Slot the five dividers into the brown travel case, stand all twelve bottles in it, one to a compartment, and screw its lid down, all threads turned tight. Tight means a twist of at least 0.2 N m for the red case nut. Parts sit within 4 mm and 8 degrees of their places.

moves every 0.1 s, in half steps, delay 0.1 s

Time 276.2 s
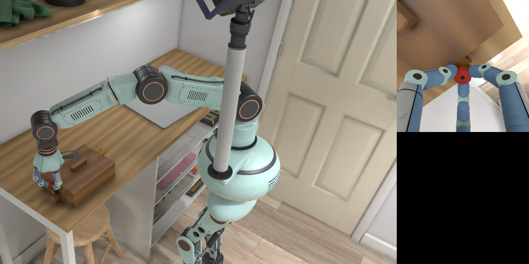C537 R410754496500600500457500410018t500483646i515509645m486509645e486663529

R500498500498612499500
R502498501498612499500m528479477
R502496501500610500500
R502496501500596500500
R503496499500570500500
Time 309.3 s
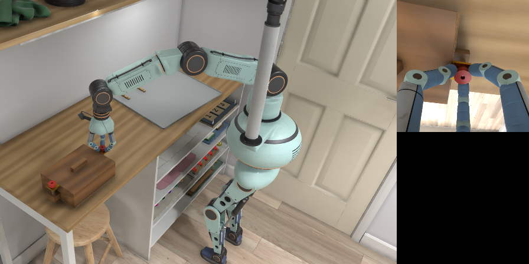C537 R443754549500600500584500554023t500481646i518509646m484511647e519662581

Rt500494500i505504500m494502500
R500502500500500500500i503502500
Rm497501500
hold
R500500500500492500500
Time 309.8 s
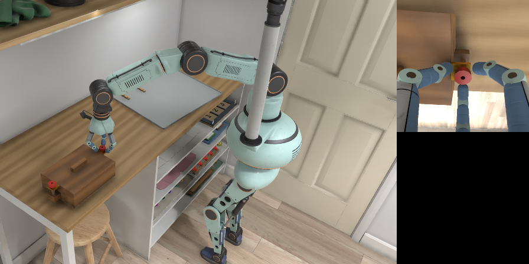C537 R443754549500600500585500553034t500475646i522512646m478513647e519662581

R500500500500452500500
R500500500500410500500
R500500500500392500500
R500500500502390501500
R500500500502390501500
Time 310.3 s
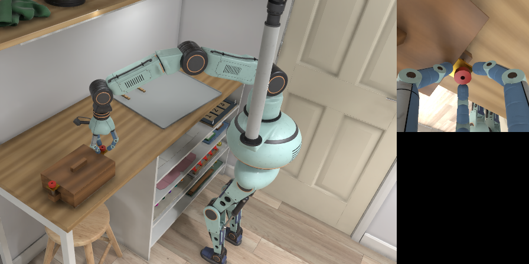C537 R443754549500600500524500597034t500475646i522512646m478513647e519662581

R500498500500390500500
R500500500501388498500
R500500500501388498500
R500500500500388500500
R500498500500388500500
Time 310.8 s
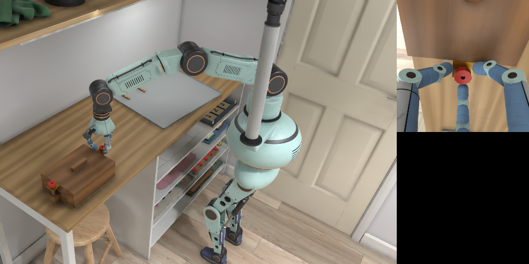C537 R443754549500600500420500560034t500475646i522512646m478513647e519662581

R500500500500388500500
R500502500501388498500
R500500500501390498500
R500500500500388500500
R500500500500390500500
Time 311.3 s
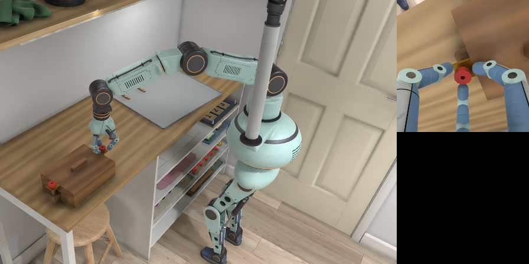C537 R443754549500600500409500459034t500475646i522512646m478513647e519662581

R500500500500388500500
R500500500500388500500
R500500500500388500500
R500500500503388499500
R500500500503390499500
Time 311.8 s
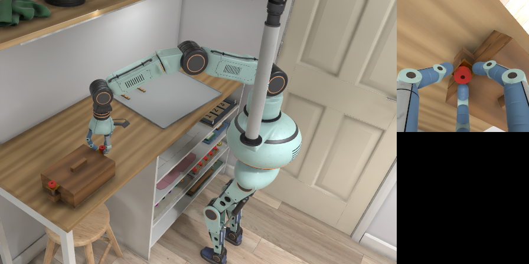C537 R443754549500600500480500402034t500475646i522512646m478513647e519662581

R500500500500388500500
R500500500500390500500
R500498500500390500500
R500500500500388500500
R500500500500388500500
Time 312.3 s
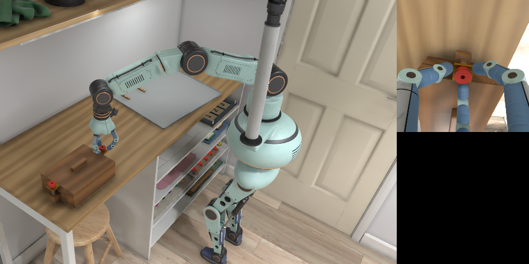C537 R443754549500600500576500435034t500475646i522512646m478513647e519662581

R500500500500388500500t500505500i496498500m505497500
R500500500500388500500i492496500
R500500500500398500500t500505500i495497501
R500500500502434501500t500505500i496498500m505497500
R500500500500486500500t500505500i501500500
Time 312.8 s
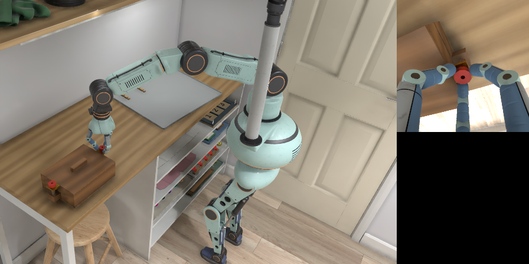C537 R443754549500600500598500521023t500480647i517510647m483510647e519662581

R500500500500544500500t500503499i495497498m505497498
R500502500500588500500t500508496i487493494m511494494
R500500500500606500500t500512493i481490489m517490489
R500500500500612500500t500514493i479490489m517489489
R500500500500614500500i480491489
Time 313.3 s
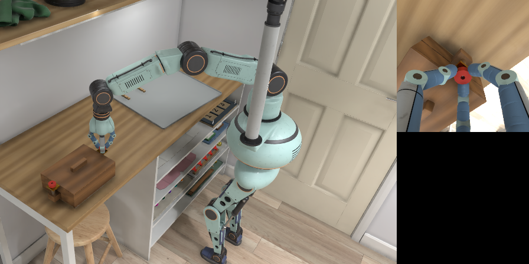C537 R443754549500600500586500448019t500483646i516507646m485510646e519662581

R500498500499612502500i480492489
R498498499499610502500i480493489m517489489
R498498499500610500500
R498498499500612500500
R498498499500612500500
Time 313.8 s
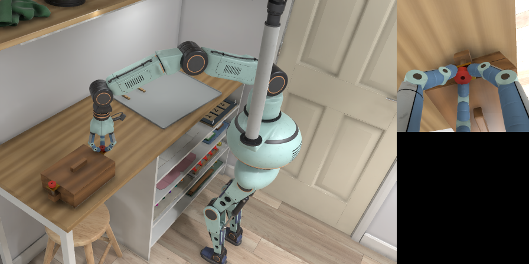C537 R443754549500600501486501401019t500482646i516507646m485509646e519662581

R498498499499612502500
R498498499499612502500i480494489m516488489
R500498500499612502500
R500498500500612500500
R497498501498612499500
